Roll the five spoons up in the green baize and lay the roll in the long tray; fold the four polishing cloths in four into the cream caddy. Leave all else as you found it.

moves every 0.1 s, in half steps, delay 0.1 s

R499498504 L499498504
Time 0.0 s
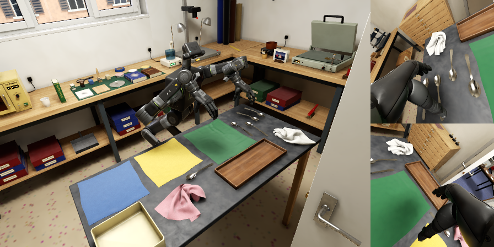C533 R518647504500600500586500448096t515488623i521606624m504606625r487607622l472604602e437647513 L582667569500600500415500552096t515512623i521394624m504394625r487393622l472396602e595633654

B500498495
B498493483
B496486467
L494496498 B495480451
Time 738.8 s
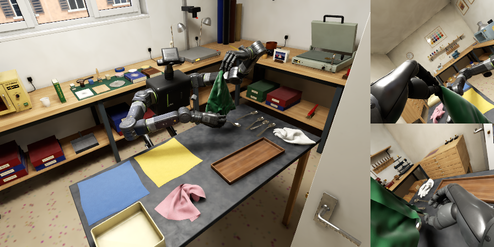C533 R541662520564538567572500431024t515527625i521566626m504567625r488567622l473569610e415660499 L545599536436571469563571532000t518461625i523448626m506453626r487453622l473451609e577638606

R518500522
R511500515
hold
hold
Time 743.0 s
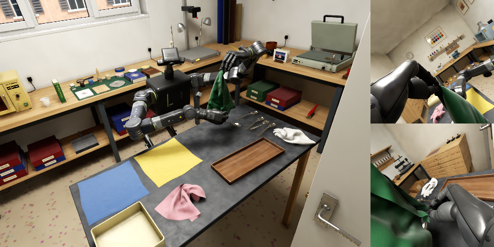C533 R547662526564538567572500431000t514539626i521551626m504550626r488548622l472549609e422660499 L545599536436571469563571532000t518461625i523448626m506453626r487453622l473451609e577638606

Rt506540479i498478489m501490494
hold
Rt506537481
hold
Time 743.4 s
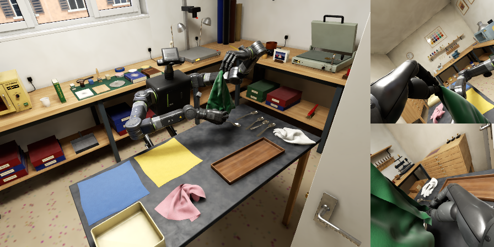C533 R547662526564538567572500431000t513543625i521550625m505550625r488548622l472549609e422660499 L545599536436571469563571532000t518461625i523448626m506453626r487453622l473451609e577638606

hold
Ri497479490
hold
hold
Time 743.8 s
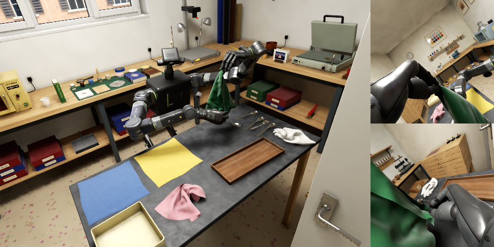C533 R547662526564538567572500431000t513543625i522550625m505550625r488548622l472549609e422660499 L545599536436571469563571532000t518461625i523448626m506453626r487453622l473451609e577638606

hold
hold
hold
hold
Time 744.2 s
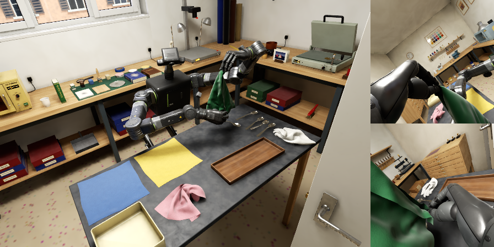C533 R547662526564538567572500431000t513543625i522549625m505550625r488548622l472549609e422660499 L545599536436571469563571532000t518461625i523448626m506453626r487453622l473451609e577638606

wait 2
R497498501
R494496498497500501500 L499498502501496498500
R489494494495500502500 L503498503501492498500
R481492489490500505500 L507500505501484496500
R471490481485500505500e477478500 L511504506501478496500
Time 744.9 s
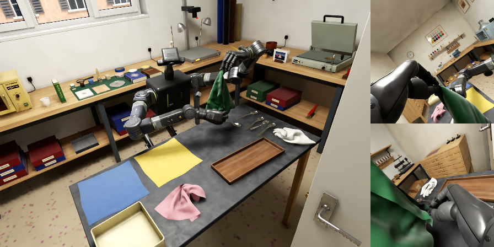C533 R546661525564539566572499431000t513543625i522549625m505550625r488548622l472549609e421659499 L545599536438571468563570533000t518461625i523448626m506453626r487453622l473451609e578638607

R463486473480502507500 L515504506501472496500
R459484472478502507500 L517506506504466495500
R458482469476502508500 L519506505504464495500
R458480469476502508500 L518508504504464495500
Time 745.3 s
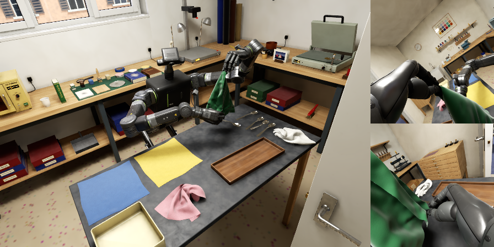C533 R539660519562551559572493430000t513543625i522549625m505550625r488548622l472549609e413654499 L549601536448574457557567548000t518461625i523448626m506453625r487453622l473451609e583640617

R458476469476502508500 L518510504504464495500e518500549
R460476470476502508500 L516512504504464495500e516496553
R462472471475502510500 L516512504504464495500
R462470471475502510500e476470506 L514516503506464496500
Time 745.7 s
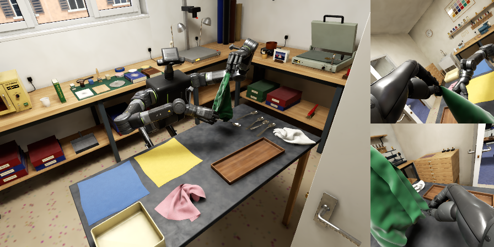C533 R532656513560562550571487431000t513543625i522549625m505550625r488548622l472549609e409651500 L553603536460577449547564561000t517460625i523448626m506453625r487453622l473451609e586640624

R462466471476504508500 L512516502505464498500
R463466473476504508500 L512518502505464498500
R466466477476504508500 L511520500505464498500
R469462475476506508500 L510522497505464498500
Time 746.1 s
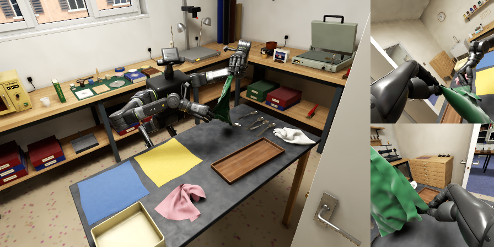C533 R524651507557573537570479432000t513543625i522549625m505550625r488548622l472549609e404646501 L556607536475579444531561573000t517460625i523448626m506453625r487453622l473451609e587639633

R468460477476506508500 L507526494505464498500
R470458478476506508500 L505526493507464498500
R472458479478506509500 L505528493507464498500
R473458481478508509500 L503528493507464498500
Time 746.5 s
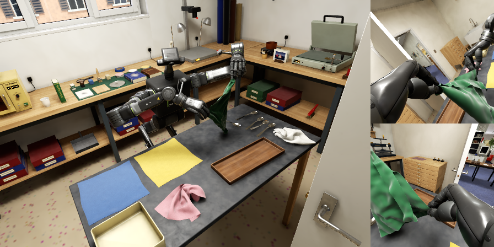C533 R518644501554581523569472433000t513543625i522550625m505550625r488548622l472549609e401641503 L559612535490582443513558581000t517460625i523448626m506453625r487453622l473451609e588637638

R477456483476508508500 L501530492507464498500
R478456483476508506500 L498530489507464498500
R480454486476508506500e498468510 L497532486506464500500e490474486
R482456487478508507500 L497530486506464500500e490476481
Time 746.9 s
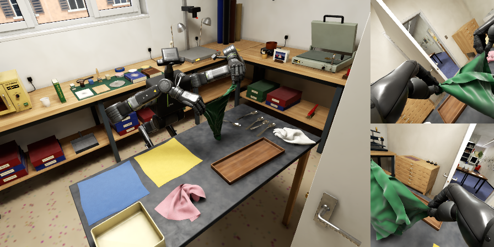C533 R513635496550586505567465435000t513543625i522550625m505550625r488548622l472549609e400635505 L560619532506585447490553584000t517460625i523448626m506453625r487453622l473451609e586632638

R483458489478508507500 L496528488504468500500
R486464491483506506500 L495526490504472501500
R491472495486506503500 L498518493504478501500
R494482498490504503500 L499510497502486501500
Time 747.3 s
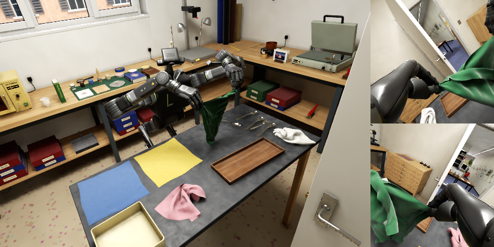C533 R510628493546588491566459437000t513544625i522550625m505550625r488548622l472549609e400630506 L560625530516586452472550582000t517460625i523448626m506453625r487453622l473451609e584629633

R496490500t506535481 L498502499503494499500
L499500502
hold
hold
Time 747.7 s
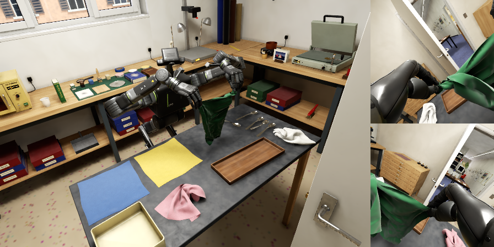C533 R509626492545588487565458437000t513544625i522550625m505550625r488548622l472549609e401630506 L560626529518587454469549581000t517460625i523448626m506453625r487453622l473451609e584629632

hold
hold
hold
hold
